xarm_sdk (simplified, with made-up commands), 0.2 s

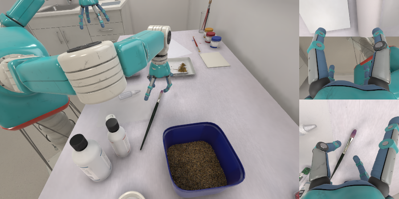R 430 -462 60, -1 1 -100, 17 -99 -1, 45, tips 0 -34 123, 96 0 109, 0 24 124, -96 0 108. L 418 -36 262, 0 0 -100, 0 -100 0, 126, tips 0 73 123, 73 0 123, 0 -73 123, -73 0 123. Camera 88 -803 444, 46 57 -68, 72 -69 -8
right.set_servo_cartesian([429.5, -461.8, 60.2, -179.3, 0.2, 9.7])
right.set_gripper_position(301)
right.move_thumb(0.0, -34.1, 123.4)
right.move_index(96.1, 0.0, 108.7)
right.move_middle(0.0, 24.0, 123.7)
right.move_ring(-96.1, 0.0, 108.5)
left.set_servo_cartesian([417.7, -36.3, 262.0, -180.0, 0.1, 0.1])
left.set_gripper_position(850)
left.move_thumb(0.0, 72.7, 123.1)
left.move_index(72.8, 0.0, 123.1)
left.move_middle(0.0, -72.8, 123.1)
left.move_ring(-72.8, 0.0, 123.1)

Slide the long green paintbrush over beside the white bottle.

right.set_servo_cartesian([393.5, -481.2, 58.8, -179.3, 0.3, 18.7])
right.set_gripper_position(208)
right.move_thumb(0.0, -21.1, 123.4)
right.move_index(96.3, 0.0, 108.8)
right.move_middle(0.0, 20.0, 123.7)
right.move_ring(-96.3, 0.0, 108.3)
left.set_servo_cartesian([417.5, -36.2, 262.1, -180.0, 0.1, 0.1])
